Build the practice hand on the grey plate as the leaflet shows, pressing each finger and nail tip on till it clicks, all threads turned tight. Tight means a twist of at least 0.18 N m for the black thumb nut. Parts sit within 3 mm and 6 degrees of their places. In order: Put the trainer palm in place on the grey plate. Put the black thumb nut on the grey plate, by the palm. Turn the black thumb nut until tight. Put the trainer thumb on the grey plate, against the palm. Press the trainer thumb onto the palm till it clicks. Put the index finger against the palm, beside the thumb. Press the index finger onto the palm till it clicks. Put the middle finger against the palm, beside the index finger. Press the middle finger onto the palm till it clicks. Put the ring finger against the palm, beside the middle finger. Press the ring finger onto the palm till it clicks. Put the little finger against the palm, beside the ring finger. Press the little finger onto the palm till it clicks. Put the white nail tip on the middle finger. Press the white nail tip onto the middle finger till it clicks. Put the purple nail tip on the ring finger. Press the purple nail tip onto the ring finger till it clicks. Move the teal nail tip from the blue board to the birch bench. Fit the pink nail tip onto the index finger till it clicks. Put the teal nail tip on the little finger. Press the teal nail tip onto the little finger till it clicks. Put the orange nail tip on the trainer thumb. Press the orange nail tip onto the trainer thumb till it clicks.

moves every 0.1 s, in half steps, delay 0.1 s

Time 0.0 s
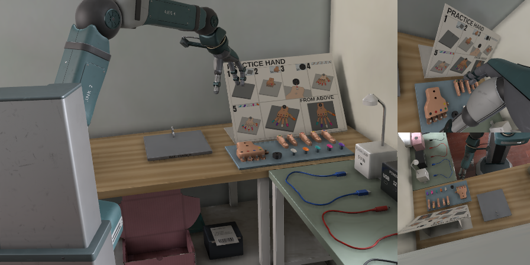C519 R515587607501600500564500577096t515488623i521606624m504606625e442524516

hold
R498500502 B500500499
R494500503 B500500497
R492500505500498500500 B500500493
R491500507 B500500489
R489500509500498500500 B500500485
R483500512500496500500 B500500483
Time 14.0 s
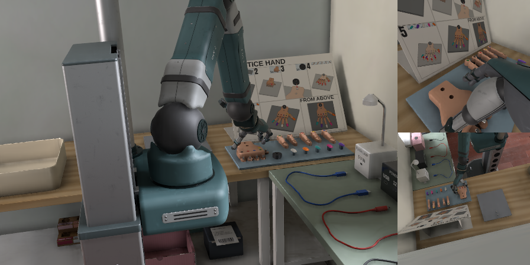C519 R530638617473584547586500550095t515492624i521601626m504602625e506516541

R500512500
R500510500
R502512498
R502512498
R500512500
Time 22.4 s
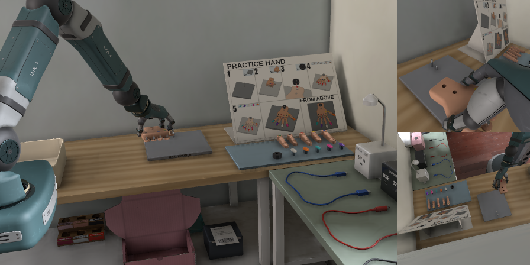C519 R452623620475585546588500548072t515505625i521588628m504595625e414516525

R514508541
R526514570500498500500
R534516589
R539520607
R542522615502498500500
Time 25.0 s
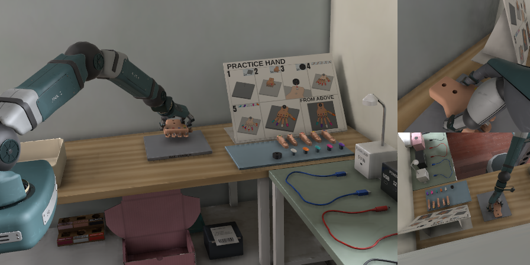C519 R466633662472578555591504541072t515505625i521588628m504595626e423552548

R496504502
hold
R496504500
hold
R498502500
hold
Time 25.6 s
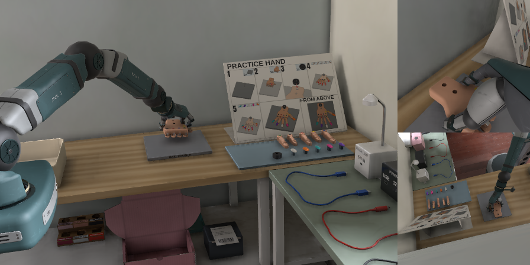C519 R466633662472578555591504541072t515505625i521588628m504595626e422551548

R500502500
R502502500
R504502500
R504502502
hold
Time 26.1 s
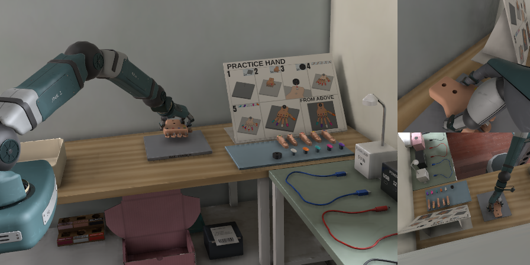C519 R466633662472579555591504541072t515505625i521588629m505595626e423552548

R502502504
R502502504
Rt504541493i500488500m499480498
R500502504
R500504502
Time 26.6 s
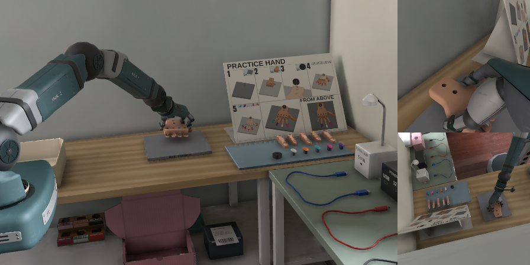C519 R466633662472579555591504541072t515505625i520588628m504595626e423552548

R502504500
R502506500
R500506502
hold
hold
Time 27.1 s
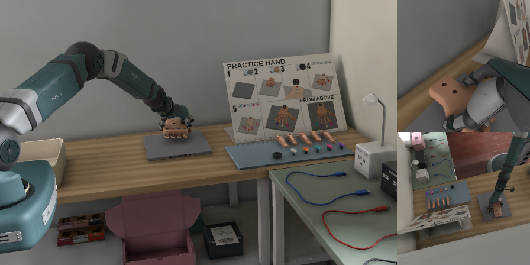C519 R466634662472578555591504541072t516505625i520588628m504595626e423552548

R501504506
hold
R499504506
hold
R496504504
R496506502
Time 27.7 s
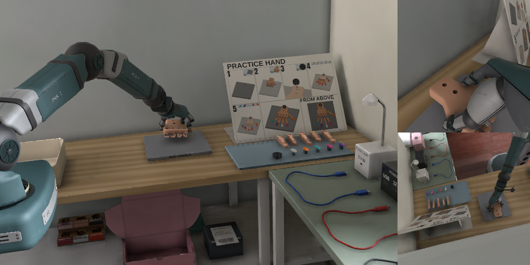C519 R466633662472578555591504541072t516505625i520588628m503595626e422552548

R498506500
hold
R500504500t501541493
hold
R504504500
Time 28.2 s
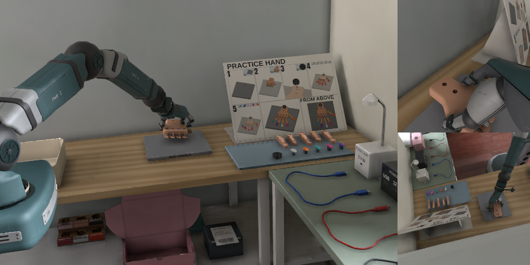C519 R466634662472578555591504541072t517505625i520588628m504595626e422551548

hold
R504502502
R504502504
R505502506t500541493i501489500
hold
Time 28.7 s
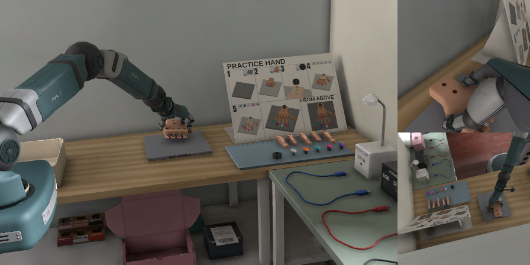C519 R466634662472579555591504541072t516505625i520588628m504595626e423552548

R503504506
R500504504
R500506502
R500506500
R500506500
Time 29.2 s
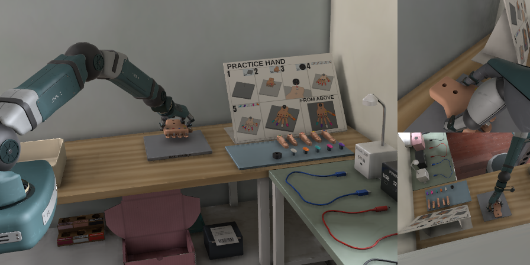C519 R466634662472578555591504541072t514505625i520588628m504595626e423552548

R500506502
hold
R500506502
hold
hold
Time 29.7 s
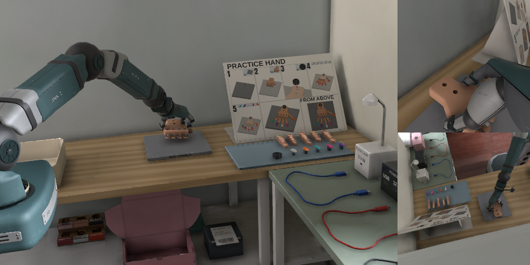C519 R466634662472578555591504541072t514505625i520588628m504595626e423552548

R500500500
R500496500500500500500t504541493
R502492498
R504490498
R504488498
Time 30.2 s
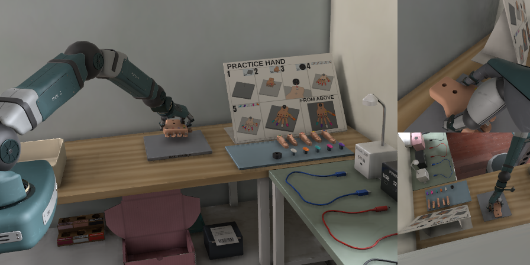C519 R466633662472578556591504541072t516505625i520588628m504595626e422551548

R502486500
R500486500
R500486500
R500490498
Rt501541493
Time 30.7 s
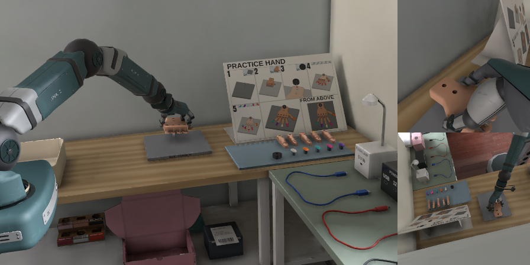C519 R466630662472578555591504541072t516505625i520588628m504595626e422549547

hold
hold
R500500498498496496500
R500502498494494495500
R500502496491490491500
R500502496489488489500
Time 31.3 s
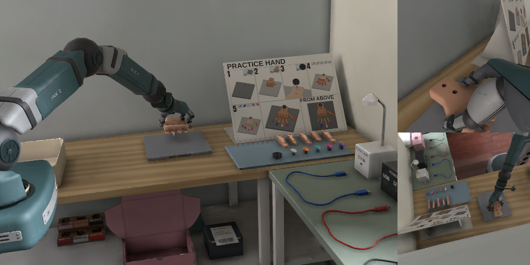C519 R466630661472581552590503543072t516505625i520588628m504595626e422550547

R500500496491488491500
R500500498494492495500
R500500498
hold
hold
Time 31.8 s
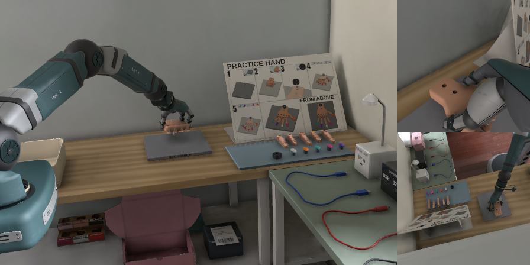C519 R466631660474585546587500550072t516505625i520588628m504595626e422550547

hold
hold
R500502504507512511500
R499506508514522521500
R499510508512518517500
R500508504
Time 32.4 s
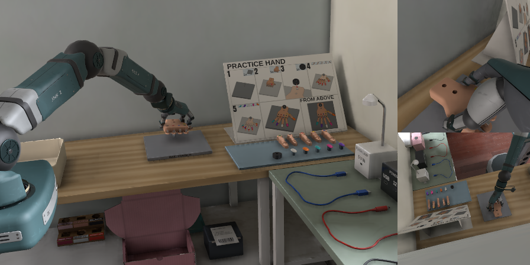C519 R466632662471579554591506541072t516505625i520588628m504595626e422551548

R502508500
R500506498
hold
R500504500
hold
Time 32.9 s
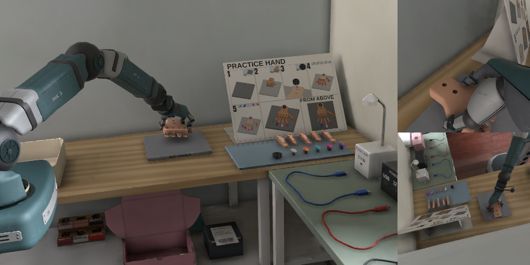C519 R466633662471579554591506540072t515505625i520588628m504595626e423552548

hold
R500502502
R498502504
hold
hold
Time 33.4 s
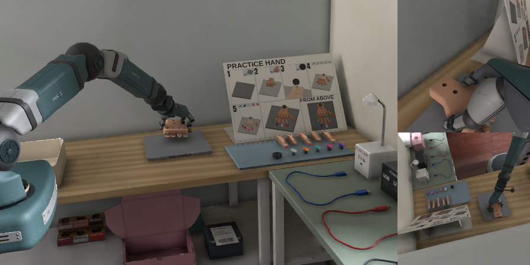C519 R466633662471579554591506540072t515505625i520588628m504595626e423552548

R496502502
R496502500
hold
R498504500
R500502498
hold
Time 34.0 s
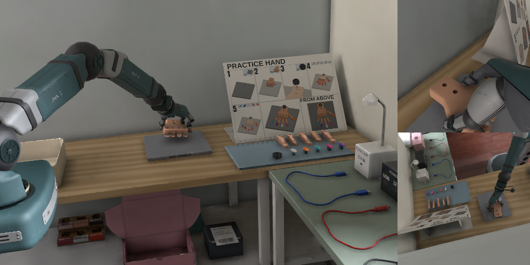C519 R466633662471579554591506540072t515505625i520588628m504595626e422552548

R502502500
R504502500
R504502502
hold
hold
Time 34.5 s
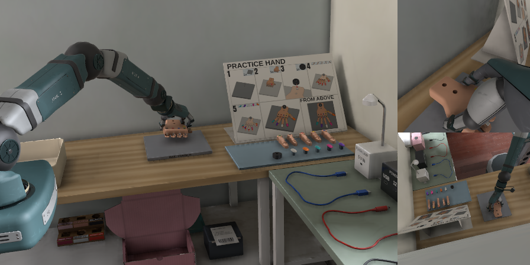C519 R466633662471579554591506540072t515505625i520588628m504595626e423552548

R502502504
hold
R502502504
R502502502
hold
R502504500
R500506502
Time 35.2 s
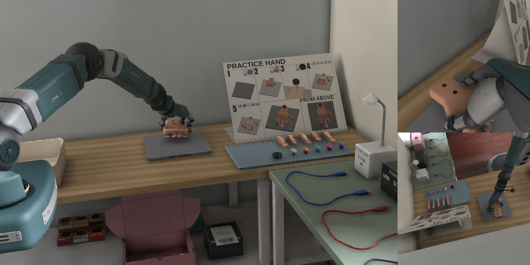C519 R466633662471579554591506540072t514505625i520588628m504595626e423552548

hold
R500504502
hold
hold
R500506504496496498500
R500508504494494495500
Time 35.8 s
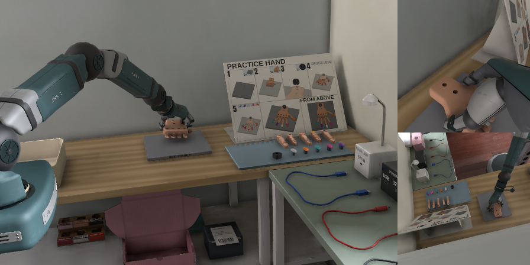C519 R466634662471579554591506541072t514505625i520588628m504595626e423552548

R500510504494494497500
R500514502
R500516502
R500518504
hold
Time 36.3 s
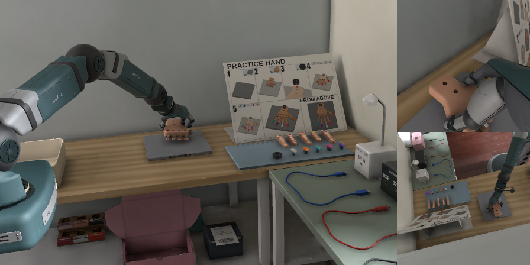C519 R466635662471581551590505543072t514505625i520589628m504595626e423554549

Rt504542493i501488500m499480498
R500504498t500531494i501488500m499478498
Rt497527495i501488500
hold
R497504494t494528494m500479498
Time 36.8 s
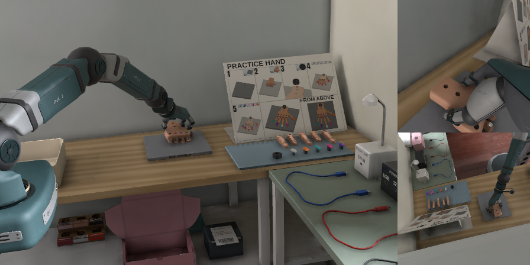C519 R466636663471581551590505543060t520515625i520586629m503594626e423555549

R497508494
R497512494t493529494i501489500
R497516494
R497520494
R500498500500500500500t491529494i501490500m500480498
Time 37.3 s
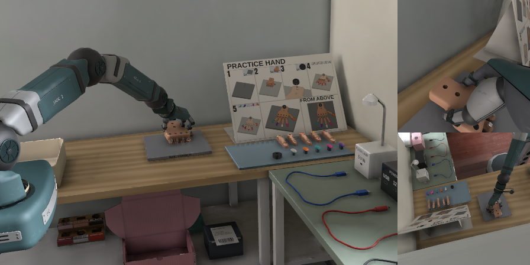C519 R467637663472581552590504543060t521514626i521585629m504594626e423556549

hold
hold
hold
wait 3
R500500498
R498500496
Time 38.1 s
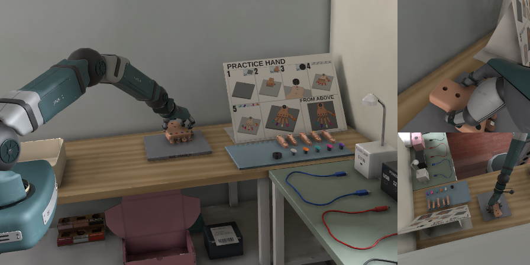C519 R467636664472580552590505542060t516514626i521584629m505594626e423556549

hold
hold
R497502494
R497502492
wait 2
R499500492
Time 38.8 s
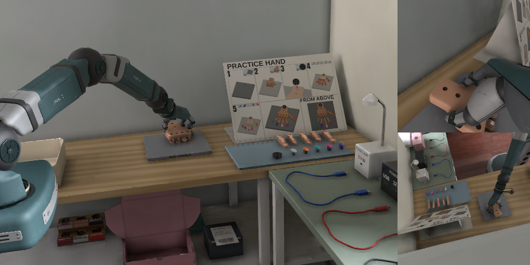C519 R467636663472580552590504542061t516514626i521584629m505594626e423555549

hold
hold
R501500494
hold
R500500496
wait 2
R498502496
hold
R499502494
R499504494
